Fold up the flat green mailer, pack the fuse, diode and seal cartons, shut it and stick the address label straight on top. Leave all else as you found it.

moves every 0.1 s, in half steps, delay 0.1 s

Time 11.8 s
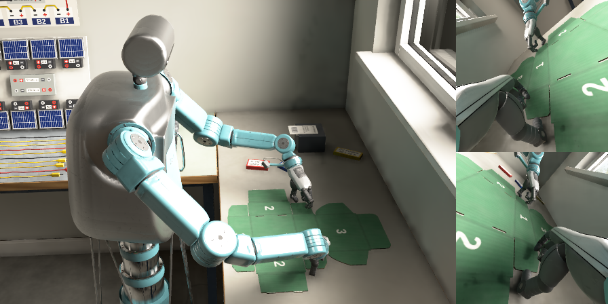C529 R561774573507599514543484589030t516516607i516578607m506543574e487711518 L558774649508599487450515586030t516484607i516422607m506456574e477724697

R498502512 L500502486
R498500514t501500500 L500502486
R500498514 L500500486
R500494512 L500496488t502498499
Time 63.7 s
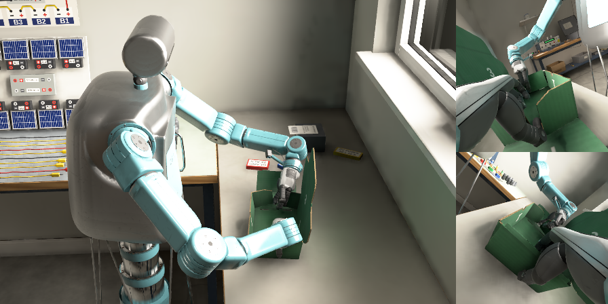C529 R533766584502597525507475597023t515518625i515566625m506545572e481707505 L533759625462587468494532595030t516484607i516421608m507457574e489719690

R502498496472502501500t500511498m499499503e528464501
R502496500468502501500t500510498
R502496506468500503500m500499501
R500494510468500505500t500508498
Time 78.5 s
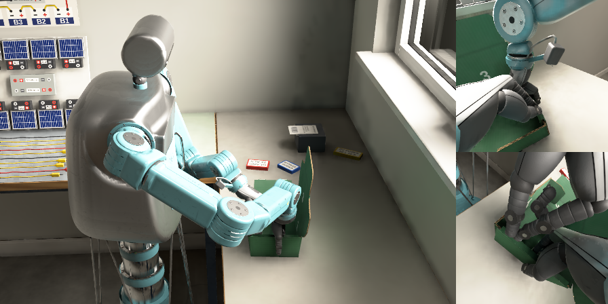C529 R533768583498594465507535593005t516533624i516560624m506545562e498696520 L517751585500590456400503506000t519458624i517449626m507455563e460739667

hold
R502494498502498500500i500501500 Li502511496
R500488496506496500500 Lt497492496
R502484496512496500500 Li502510496
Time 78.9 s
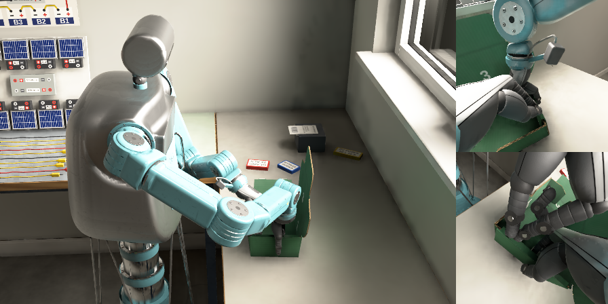C529 R533768583498594466507535594008t517531623i516562624m506545562e498696519 L517751585500590456400503506000t520458624i517449626m507455563e460739667

R502482496518498500500
R502482494524500499500 Li501510496
R502484494530500499500i500498500
R500486492536500499500 Lt498490497i500510496
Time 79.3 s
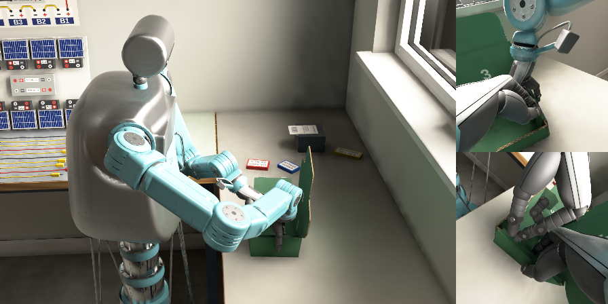C529 R533764583499597478505522597008t517531623i516563624m506545562e495696514 L518752585500590456400503505000t519459623i518450625m507455563e460739667

R500490492540500499500
R502492492540500499500 Lt498489497i500511496
R502496494538500499500e465520473
R502498494536500499500i500498499 Li502511496
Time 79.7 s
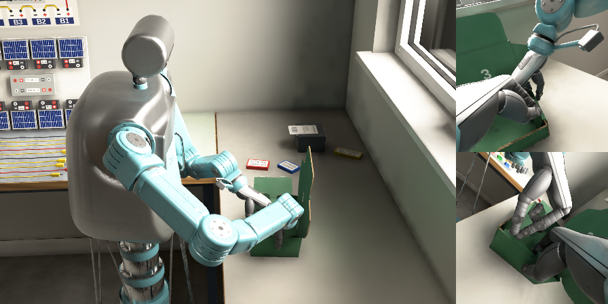C529 R533761583500600506505494600008t517531623i516563625m506545562e487700505 L518752585501590456400503505000t518459624i517449625m507455563e460739667

R502500496532500499500t500501500
R502502498520500497500
Lt496492498i501510497
hold
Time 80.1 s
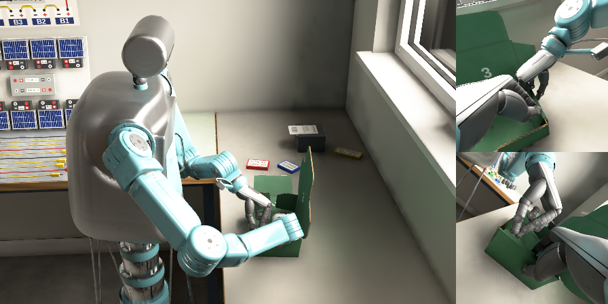C529 R533760583502596527505473596009t516530624i516562624m506545562e481705503 L518752585500590456400503505000t520458624i517449625m507455563e460739667

Rt499503499i499499500 Lt496490497i502511496
Rt499506499i500499500m500498512 Lt496487495i503516494m500501501
R502504498t501520494i503485495m500498509 L500524502t498475488i505528486m500501502
R502504496t503533486i505472487m500500505 L498524504t500464479i508539475m500500501
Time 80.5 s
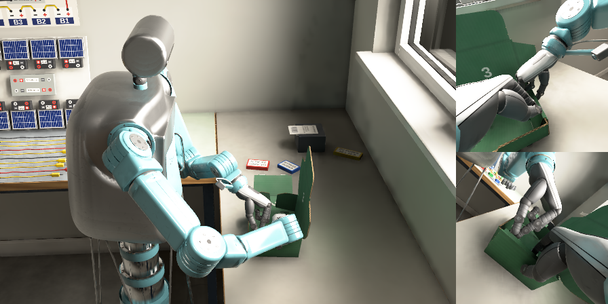C529 R533760583502596528505472596008t516530624i516562624m506544564e481705502 L518752585500590456400503505000t521457624i517448626m507455563e460739667

R500504498t504537482i506469484m500500497 L498520504t500464478i507540474
R500506502t504536482m500500497 L500518506m500499499
R500506502m500500497 L502504506i509538475m500500499
R500508502m500500497 L502492506m500500499
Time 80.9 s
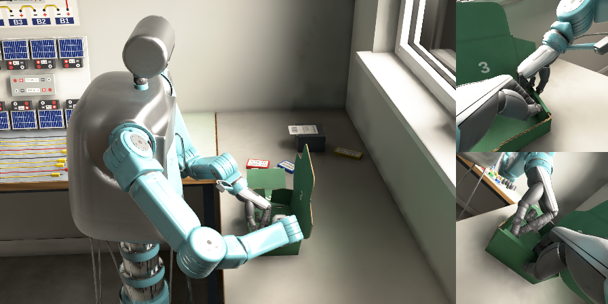C529 R533761582502596528505472596000t516536623i517554622m506544568e480705502 L517755586499590457400502505000t523455623i517450625m507455564e459739668

R500512502i505474485 L502482506m500500499
R500518502m500500497 L504472510498500500500t499470483i508534479e512494508
R500520500 L507462526484500502500t496486493i504519491m500501502e511494540
R500522498t505531484i505471484m500501498 L511460546468500505500t492519502i499487501m500501506e496498568
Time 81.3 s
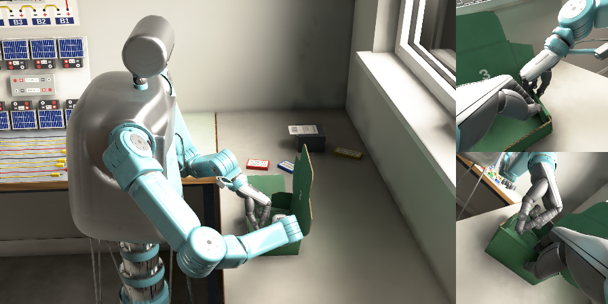C529 R533761583502596528505472596000t516538622i517556623m506544564e481705503 L518751588500590457400502505000t523454623i517450625m507455563e460739668

L518468566456500507500t493539502i497459501m500501510
L522480577450500507500t495538501i497462501m500501509
L526494585452500505500t498531499i499469499m500502504
L528506587454500503500m500500502
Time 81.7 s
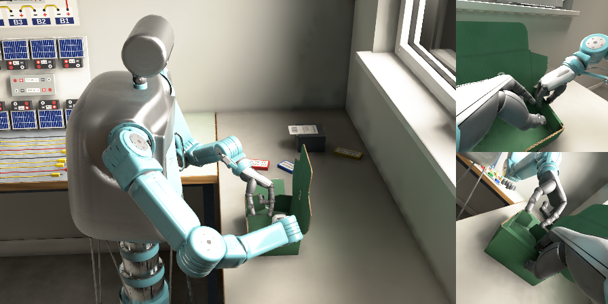C529 R533761584502596528505472596000t516540622i517557623m506545563e481705503 L520744598496577436400500505020t517477626i515428628m507456570e456738686

L530514585454500503500t499506499
L528514581456500503500
L524510565466498503500
L517506546476498503500
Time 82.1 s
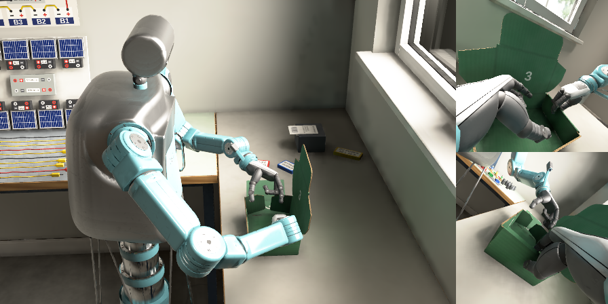C529 R533761584502596528505472596000t516540622i517557623m506545563e481705503 L525744616494551414400499506051t516498624i515408626m507457574e450730708

L513504534480500503500i501501500
L513506534482500502500
L517510538482500504500
L519510545476500505500
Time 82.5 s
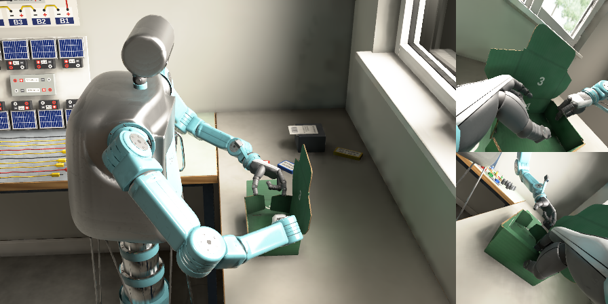C529 R533761584502596528505472596000t516540622i517557623m506545563e481705503 L528744626494535406400499506051t515498624i515408626m507457574e453721719

L517508548472500503500
L509504532480500501500
hold
hold
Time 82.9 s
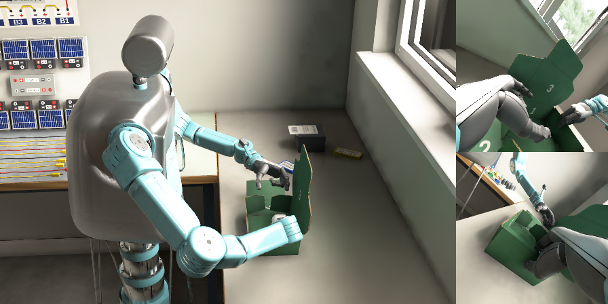C529 R533761584502596528505472596000t516540622i517557623m506545563e481705503 L532746635494519402400497505050t515498624i516409626m507457574e447726714

L502500498
hold
hold
L504500498
L506500498
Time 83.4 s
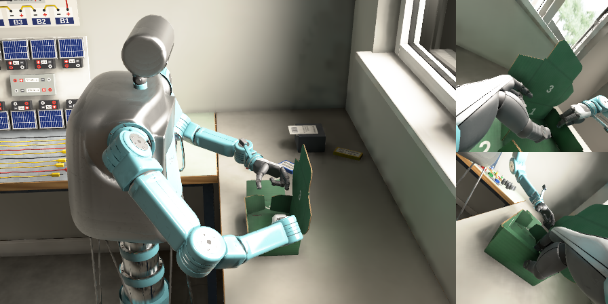C529 R533761584502596528505472596000t516540622i517557623m506545563e481705503 L532745635494517402400497506050t515498624i516409626m507457574e447727714

hold
hold
L498504500500498500500
R500520496t503524488i504475487 L486514502500490500500
